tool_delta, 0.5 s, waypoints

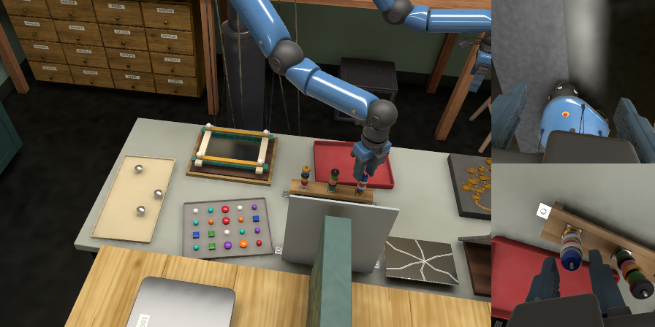R 348 940 837, 0 100 0, -90 0 -44, 34. L 808 908 1250, 0 100 0, -40 0 -92, 94. Base. Camera 1078, 0 73 68, 100 0 0

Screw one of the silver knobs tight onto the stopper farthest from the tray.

R427557469501499483500 L499500500500500500500 B500500500
